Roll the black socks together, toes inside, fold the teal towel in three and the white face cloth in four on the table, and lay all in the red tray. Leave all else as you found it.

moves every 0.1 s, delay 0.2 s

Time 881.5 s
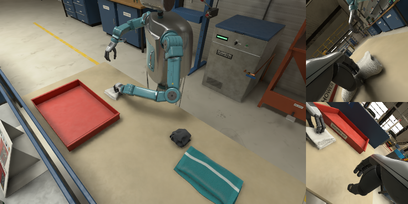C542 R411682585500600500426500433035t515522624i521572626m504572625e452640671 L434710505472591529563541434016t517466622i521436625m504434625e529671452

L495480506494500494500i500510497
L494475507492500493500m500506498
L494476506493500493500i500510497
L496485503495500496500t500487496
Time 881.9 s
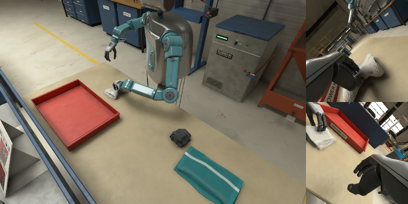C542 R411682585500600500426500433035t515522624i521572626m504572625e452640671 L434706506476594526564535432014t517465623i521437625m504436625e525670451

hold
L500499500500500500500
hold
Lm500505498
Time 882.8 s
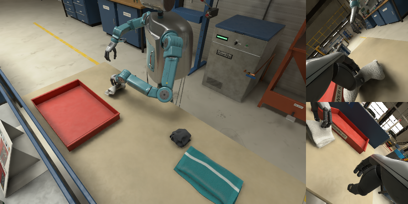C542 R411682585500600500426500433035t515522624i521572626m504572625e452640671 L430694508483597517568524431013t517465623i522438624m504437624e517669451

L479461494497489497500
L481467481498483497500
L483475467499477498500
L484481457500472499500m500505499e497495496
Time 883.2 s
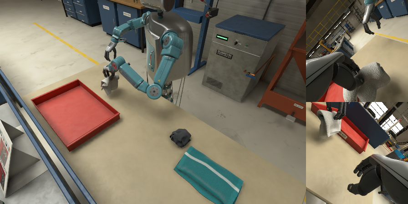C542 R411682585500600500426500433035t515522624i521572626m504572625e452640671 L420676507486598511578518440013t516465623i521439624m504437624e501665452

L484484451500469499500
L484485450499469499500i499509497
L484486450499469499500t503486496m500506498
L484488450499470499500
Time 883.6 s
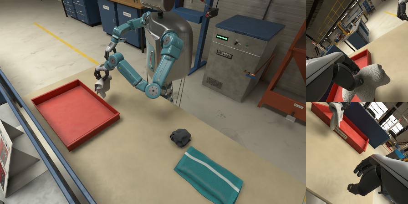C542 R411682585500600500426500433035t515522624i521572626m504572625e452640671 L413668488485599505596516477012t513465623i521439624m504437625e498662451

L483491450499473500500
L482495450499475500500t505485495i500509497
L480500449499478500500
L480503450499480501500i500509497
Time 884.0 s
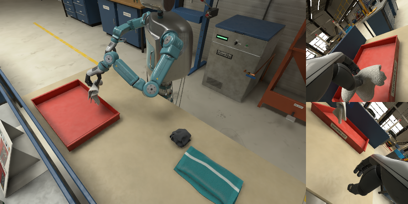C542 R411682585500600500426500433035t515522624i521572626m504572625e452640671 L406663466486599498597514519012t511465623i521440624m504437625e494658449

L480505450499481501500
L479506449499481501500
L479506449499481502500m500507498
L480507451498482502500
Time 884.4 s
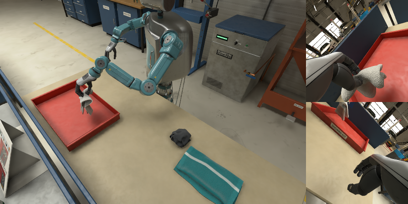C542 R411682585500600500426500433035t515522624i521572626m504572625e452640671 L398664444487599493587515547011t510465623i521440624m504437625e490655449

L483510458498484501500
L488515469498487501500
L497523486498493502500
L505529502498497503500
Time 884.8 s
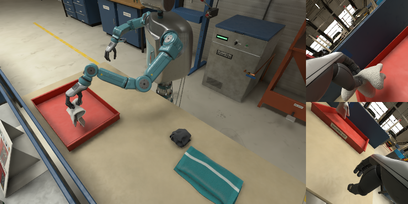C542 R411682585500600500426500433035t515522624i521572626m504572625e452640671 L390667426488599489574516566011t510465623i521441624m504437625e483650451

L511531510498499502500
L514529514498500501500
L516526517498500501500i499509497
L518524519
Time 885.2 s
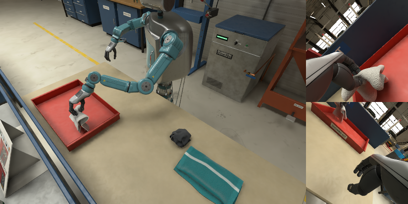C542 R411682585500600500426500433035t515522624i521572626m504572625e452640671 L392680425486598485568521570011t510465623i521441624m504437626e486655452

L519524519500500501500e522516501
L518524518500500501500
L518523518499500501500t507485495m500507497
L518522519
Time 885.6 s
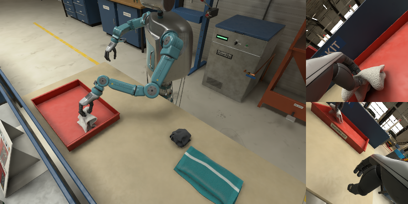C542 R411682585500600500426500433035t515522624i521572626m504572625e452640671 L400690433484597484568523570011t510465623i521441624m504437626e495663454

L517521518
L516520517
L514517515502500498500
L512515513503500497500
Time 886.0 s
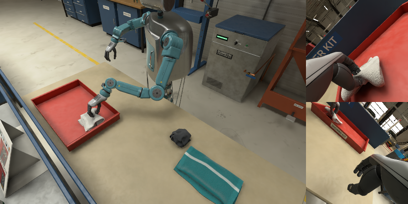C542 R411682585500600500426500433035t515522624i521572626m504572625e452640671 L407699439483597483568524569010t510465623i521441624m504437626e504669456

L511513511503499497500
L510512510503499497500
L507507507
hold
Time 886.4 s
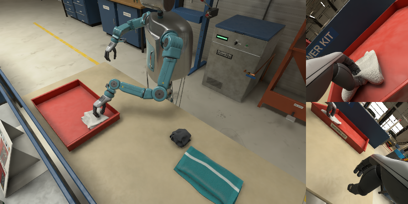C542 R411682585500600500426500433035t515522624i521572626m504572625e452640671 L413706446487598486568519570010t510465623i521442624m504438625e508673458

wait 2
L500501499i500508498
L499501499t506485496i500507498
L499501498t506491498i500504499m500504499
L499501498t505499500i499498500m500501500
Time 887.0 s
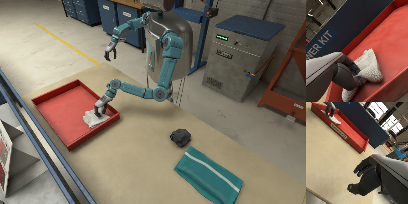C542 R411682585500600500426500433035t515522624i521572626m504572625e452640671 L414707447487598487569518571011t510465623i521442624m504438625e509673459

L499500498t505510501i500489501m500493500
L498497498500500499500t504504501i500495501m500498500
L497482497502500498500t503508500i500491501m500493500
L496465496503500497500t502504500i500495501m500497500e487487489
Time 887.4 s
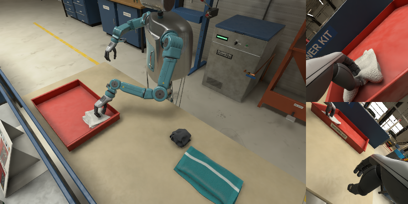C542 R411682585500600500426500433035t515522624i521572626m504572625e452640671 L414707447488598488569518571017t513469624i521438625m504436625e509673458

L499459494504499496500t501508500i500492500m500493500
L505461492504497497500t500501500i500499500m500499500
L520471486503492498500t499505500i500496500m500495500
L537480479503487498500t499502500i500499500m500498500
